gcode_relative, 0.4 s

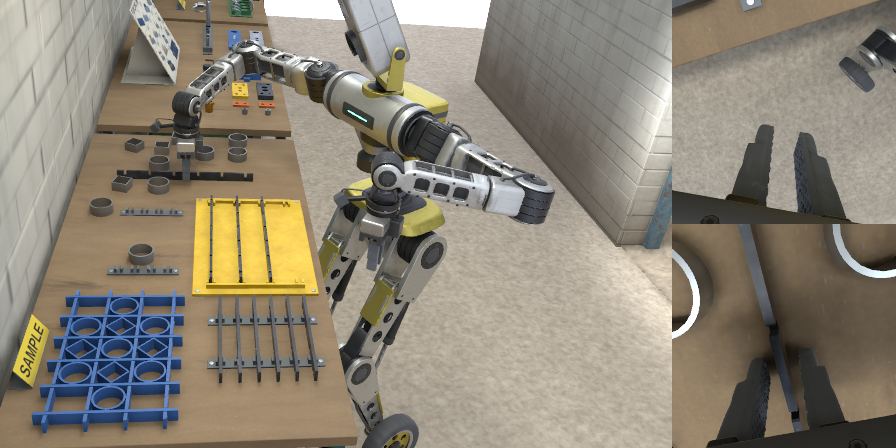R 364 -404 18, 0 -1 -100, -49 -87 0, 24. L 325 345 151, 0 0 -100, -86 -51 0, 18. Base. Camera 1223 1248 975, -56 -65 -51, -79 61 10

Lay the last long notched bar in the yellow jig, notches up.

T1 G91 G1 X0.1 Y-0.2 Z-1.8 A0.0 B0.0 C0.0 S0.0
